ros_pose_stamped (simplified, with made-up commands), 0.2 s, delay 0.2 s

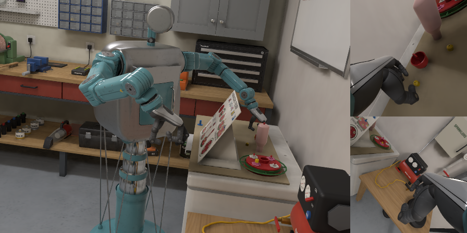R 601 -379 261, 0 0 -100, 61 79 0, 26, tips 16 18 107, 16 75 108, 6 44 74. L 326 591 42, -1 -1 -100, -99 -15 1, 18, tips 17 -23 107, 17 -70 108, 6 -44 74. Base. Camera 1337 -1129 682, -66 69 -29, 70 71 10
right_pose: {position: {x: 0.6008, y: -0.3789, z: 0.2608}, orientation: {x: 0.325, y: 0.946, z: 0.001, w: 0.001}}
right_gripper: {position: 0.0260}
right_thumb: {thumb_x: 0.0162, thumb_y: 0.0185, thumb_z: 0.1067}
right_index: {index_x: 0.0162, index_y: 0.0753, index_z: 0.1079}
right_middle: {middle_x: 0.0065, middle_y: 0.0438, middle_z: 0.0738}
left_pose: {position: {x: 0.3264, y: 0.5907, z: 0.0419}, orientation: {x: 0.759, y: -0.652, z: -0.001, w: 0.006}}
left_gripper: {position: 0.0182}
left_thumb: {thumb_x: 0.0169, thumb_y: -0.0234, thumb_z: 0.1068}
left_index: {index_x: 0.0168, index_y: -0.0696, index_z: 0.1081}
left_middle: {middle_x: 0.0065, middle_y: -0.0436, middle_z: 0.0740}
base: {forward: 0.0000, left: 0.0000, turn_left: 0.000}

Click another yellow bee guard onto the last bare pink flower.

right_pose: {position: {x: 0.6009, y: -0.3789, z: 0.2608}, orientation: {x: 0.325, y: 0.946, z: 0.001, w: 0.001}}
right_gripper: {position: 0.0258}
right_thumb: {thumb_x: 0.0161, thumb_y: 0.0186, thumb_z: 0.1067}
right_index: {index_x: 0.0159, index_y: 0.0754, index_z: 0.1079}
right_middle: {middle_x: 0.0065, middle_y: 0.0438, middle_z: 0.0739}
left_pose: {position: {x: 0.3268, y: 0.5906, z: 0.0374}, orientation: {x: 0.762, y: -0.648, z: 0.000, w: 0.004}}
left_gripper: {position: 0.0185}
left_thumb: {thumb_x: 0.0168, thumb_y: -0.0235, thumb_z: 0.1068}
left_index: {index_x: 0.0167, index_y: -0.0696, index_z: 0.1081}
left_middle: {middle_x: 0.0065, middle_y: -0.0436, middle_z: 0.0741}
